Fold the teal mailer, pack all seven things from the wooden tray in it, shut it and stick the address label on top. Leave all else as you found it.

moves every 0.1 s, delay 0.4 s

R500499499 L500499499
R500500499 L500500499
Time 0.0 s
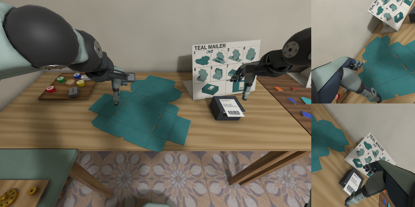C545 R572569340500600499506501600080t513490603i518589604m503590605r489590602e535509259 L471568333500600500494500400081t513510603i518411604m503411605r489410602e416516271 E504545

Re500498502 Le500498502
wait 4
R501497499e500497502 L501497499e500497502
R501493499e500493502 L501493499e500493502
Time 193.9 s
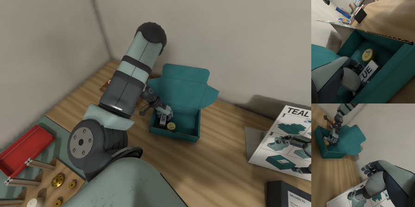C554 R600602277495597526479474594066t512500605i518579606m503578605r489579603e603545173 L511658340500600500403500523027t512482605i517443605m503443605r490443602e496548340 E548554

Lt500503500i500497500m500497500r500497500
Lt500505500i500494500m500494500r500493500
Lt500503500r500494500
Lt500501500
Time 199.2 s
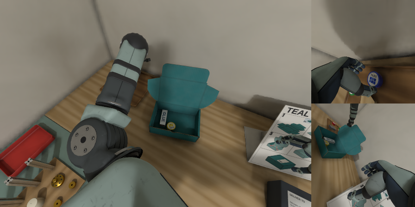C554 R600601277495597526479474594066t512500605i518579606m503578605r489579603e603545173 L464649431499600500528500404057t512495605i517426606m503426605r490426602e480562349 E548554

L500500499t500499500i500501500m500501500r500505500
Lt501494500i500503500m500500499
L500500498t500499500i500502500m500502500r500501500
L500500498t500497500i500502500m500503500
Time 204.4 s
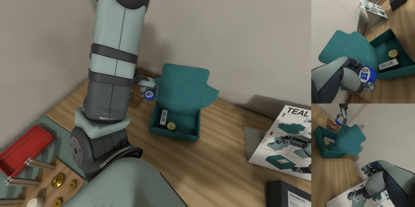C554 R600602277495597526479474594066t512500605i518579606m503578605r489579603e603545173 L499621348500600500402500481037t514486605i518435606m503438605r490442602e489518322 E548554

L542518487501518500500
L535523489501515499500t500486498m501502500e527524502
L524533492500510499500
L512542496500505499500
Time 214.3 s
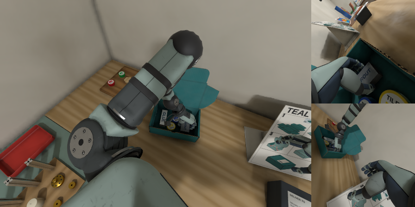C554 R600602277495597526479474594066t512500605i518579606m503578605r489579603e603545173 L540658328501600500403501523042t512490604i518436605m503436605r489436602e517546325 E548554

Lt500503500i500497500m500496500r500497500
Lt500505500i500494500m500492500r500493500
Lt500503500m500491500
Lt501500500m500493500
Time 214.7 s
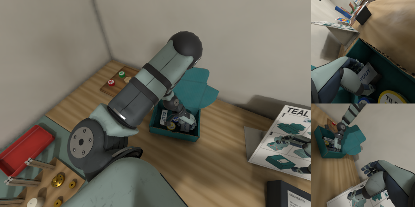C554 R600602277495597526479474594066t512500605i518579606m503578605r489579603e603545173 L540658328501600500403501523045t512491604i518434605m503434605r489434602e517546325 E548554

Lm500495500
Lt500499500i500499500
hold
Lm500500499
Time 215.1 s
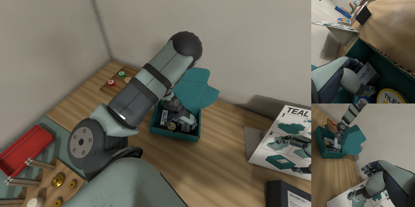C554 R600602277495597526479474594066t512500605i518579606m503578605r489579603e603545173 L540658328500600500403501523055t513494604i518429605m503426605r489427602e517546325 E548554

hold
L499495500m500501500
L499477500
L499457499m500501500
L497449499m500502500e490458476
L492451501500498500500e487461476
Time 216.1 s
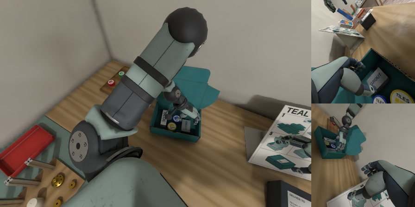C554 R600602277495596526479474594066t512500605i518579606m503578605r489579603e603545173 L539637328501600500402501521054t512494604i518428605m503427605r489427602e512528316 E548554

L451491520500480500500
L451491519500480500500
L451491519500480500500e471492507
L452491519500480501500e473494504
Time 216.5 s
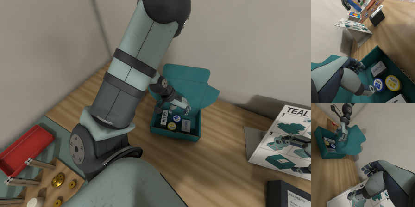C554 R600602277495597526479474594066t512500605i518579606m503578605r489579603e603545173 L521630335501600500400501496054t512494604i518428605m503428605r489427602e499521318 E548554

L453492521500480501500e473494504
L455493522500480500500t500501500i500498500m500499500r500498500e475496504
L459496526500481500500t500505500i500495500m500495500r500495500
L462499529500480501500
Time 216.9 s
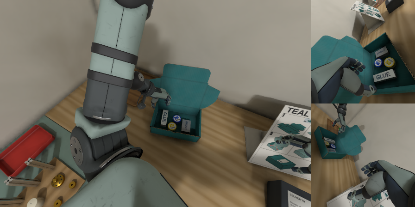C554 R600601277495597526479474594066t512500605i518579606m503578605r489579603e603545173 L498625345501600500407501463054t512494604i518428605m503428605r489427602e485517322 E548554

L467502533500480501500
L470505536500480501500
L474508540500480500500
L477510543501480500500
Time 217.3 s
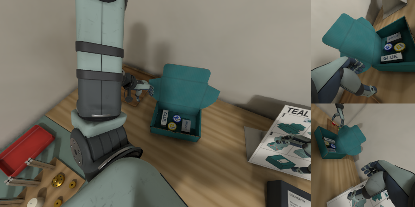C554 R601602277495597526479474594066t512500605i518579606m503578605r489579603e603545173 L482624355501600500420501440061t512497604i518424605m503424605r489423602e475517324 E548554

L480512545501481501500
L482513546500481501500
L482513547500480500500
L483513547501480500500
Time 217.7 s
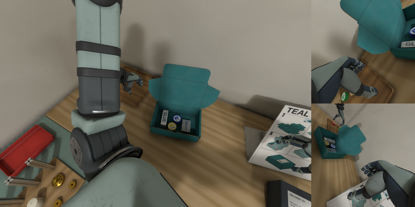C554 R601602277495597526479474594066t512500605i518579606m503578605r489579603e603545173 L470627373501600500442501418063t512498604i518423605m503423605r489423602e472522330 E548554

L482513547501480501500
L482513547501480501500
L483513547500480500500
L484512543500482500500
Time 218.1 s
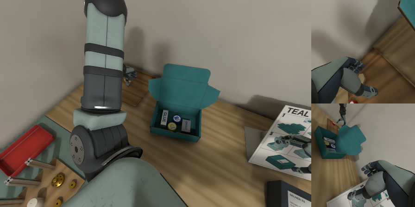C554 R600602277495597526479474594066t512500605i518579606m503578605r489579603e603545173 L462633394501600500469500405063t512498604i518423605m503423605r489423602e472531337 E548554

L490507526501489500500
L496502508
hold
hold
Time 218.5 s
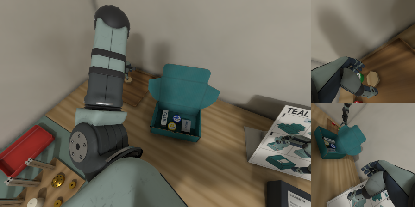C554 R600602277495597526479474594066t512500605i518579606m503578605r489579603e603545173 L454639416500600500500500400063t512498604i518423605m503423605r489423602e470542343 E548554

L501499498500500501500
hold
L498511501
L493530505
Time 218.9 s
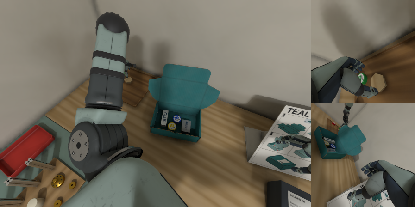C554 R600601277495597526479474594066t512500605i518579606m503578605r489579603e603545173 L454640417501600501501501400063t512498604i518423605m503423605r489423602e470544345 E548554

L492539506t500496500i500504500m500504500r500503500
L495536503t500492500i500507500m500507500r500507500
L498523500t500489500i500510500m500510500r500509500
L500509499t500490500m500510500r500510500
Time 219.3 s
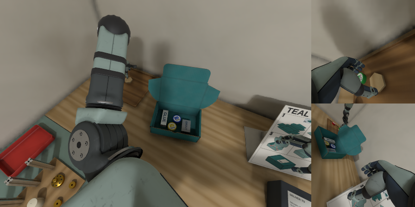C554 R600602277495597526479474594066t512500605i518579606m503578605r489579603e603545173 L453646418500600500501500400063t512498604i518423605m503423605r489423602e469549347 E548554

L500502498t500496500i500501500m500499500r500505500
L500501498t501491500i500503500m500499500
L500502499t501490500i500504500
Lt501489499i500508499m500504499r500502500
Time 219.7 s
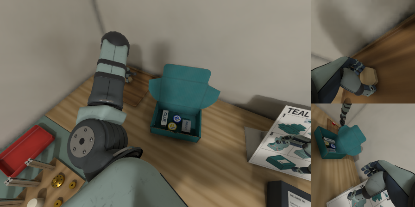C554 R600601277495597526479474594066t512500605i518579606m503578605r489579603e603545173 L452657419500600501501501400049t512492604i518431605m503431605r489433602e467558349 E548554

L500501499t501488499i500509500
Lt501486498i500510499m500505499
Lt501485498
Lm500505500
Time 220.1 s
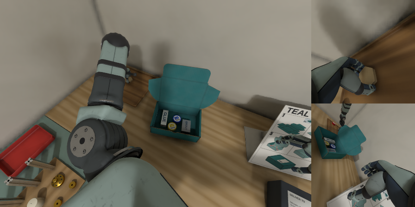C554 R600602277495597526479474594066t512500605i518579606m503578605r489579603e603545173 L452657419500600501501501400048t512490604i518431605m503431605r489435602e467559349 E548554

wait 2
L501479497
L502458494500502500500
L506456484500506500500
L510466470500511499500
L515476460500516499500
L517483455500518500500
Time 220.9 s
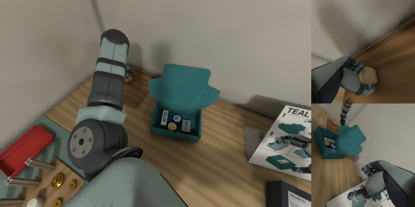C554 R600602277495597525479474594066t512500605i518579606m503578605r489579603e603545173 L452647417500600501498501400048t513491604i518431605m503431605r489435602e468551347 E548554

L517485453500519500500
L517485453500519500500
L518485452500519500500
L518485452499519499500
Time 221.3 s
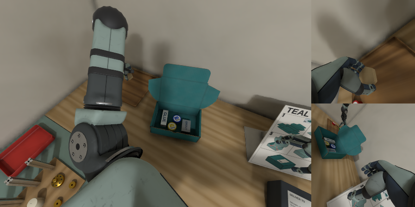C554 R600601277495597526479474594066t512500605i518579606m503578605r489579603e603545173 L459637400500600501475501403048t513491604i518431605m503431605r489435602e471537341 E548554

L518486452499519499500
L518487453500520500500
L521488455500520500500
L524490457499520499500
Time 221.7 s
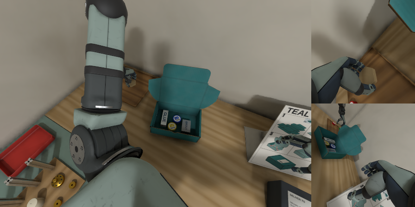C554 R600602277495597526479474594066t512500605i518579606m503578605r489579603e603545173 L467631380500600501449501414048t513491604i518431605m503431605r489435602e472527335 E548554

L527493462499519499500
L530495466500519500500e517494491
L534498468500519500500
L538501472499519500500
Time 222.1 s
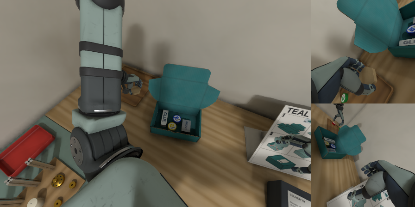C554 R601602277495597526479474594066t512500605i518579606m503578605r489579603e603545174 L476626361501600501426501433048t513491604i518431605m503431605r489435602e473521329 E548554

L540504476499519500500
L543506478500519500500
L544507479500519500500
L545507480500519499500
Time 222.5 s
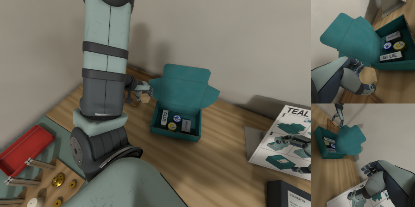C554 R601602277495597526479474594066t512500605i518579606m503578605r489579603e603545174 L490626349500600501412501453048t513491604i518431605m503431605r489435602e481518325 E548554

L545507480500519499500e534509490
L544507480500519500500e535510487
L544506481500518500500e532510486
L544507481500518499500e529511487
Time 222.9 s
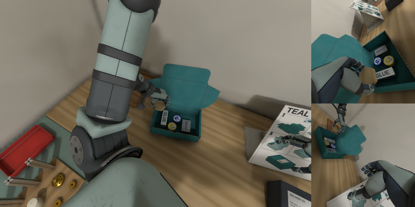C554 R600602277495597526479474594066t512500605i518579606m503578605r489579603e603545173 L510629340500600500402500481048t513491604i518431605m503431605r489435602e493520322 E548554

L539513482500517499500e526516491
L532520486500514500500e523521498
L519532492500508500500e519529510
L507542497500503499500e515537519
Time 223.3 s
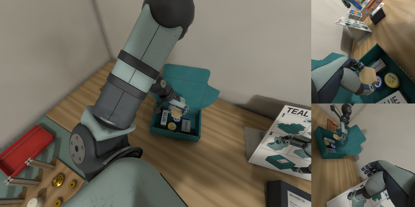C554 R600602277495597526479474594066t512500605i518579606m503578605r489579603e603545174 L530633332500600500400500509048t513491604i518431605m503431605r489435602e508525316 E548554

L500536500
L498524500t500489499i499507500m500504499
L498511499t500496500i500502500m500501500
Lt500501500i501500500m500499500r500499500
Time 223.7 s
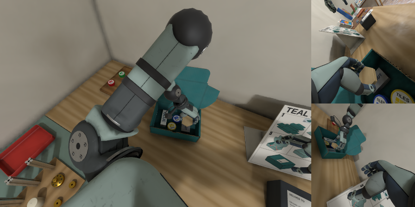C554 R600602277495596526479474594066t512500605i518579606m503578605r489579603e603545174 L540646328500600500403500523048t513491604i518431605m503431605r489435602e516537319 E548554

Li500499500
Li500499500m500499500r500498500
Lt500501500i500499500m500499500r500498500
Lt500503500i500497500m500497500r500496500
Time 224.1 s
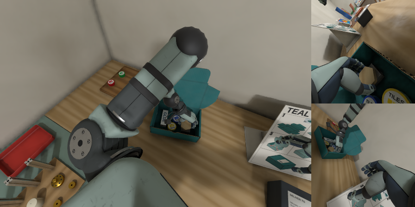C554 R600601277495596526479474594066t512500605i518579606m503578605r489579603e603545173 L540652327501600500403501523050t512492604i518430605m503430605r489435602e518542322 E548554

Lt500506500i500495500m500495500r500493500
Lt500504500i500496500r500491500
hold
hold
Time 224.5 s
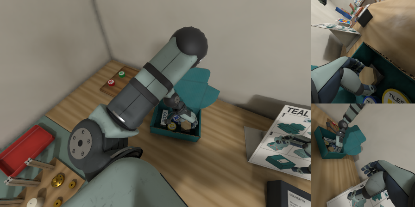C554 R600601277495597526479474594066t512500605i518579606m503578605r489579603e603545173 L540653327501600500403501523055t512494604i518427605m503428605r489431602e517542321 E548554

Li499500500
hold
hold
L499476500
